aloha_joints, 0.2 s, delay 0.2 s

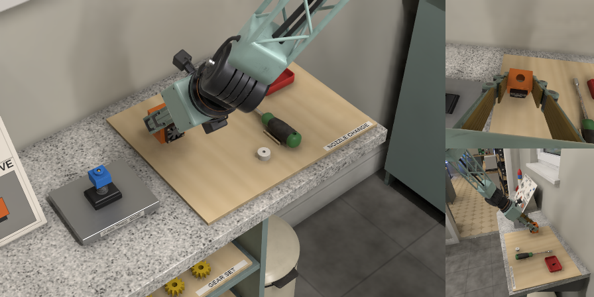R joints 49 49 99 -93 28 -51, 540 -839 83, -4 -68 -74, -100 6 0, 54. Torso joints 146. Base. Camera 1123 78 1053, -44 -56 -70, -78 62 -1
[0.861, 0.854, 1.732, -1.620, 0.494, -0.895, 0.31, 0.146, 0.000, 0.000, 0.000]

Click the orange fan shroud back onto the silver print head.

[0.861, 0.831, 1.728, -1.562, 0.494, -0.957, 0.25, 0.146, 0.000, 0.000, 0.000]
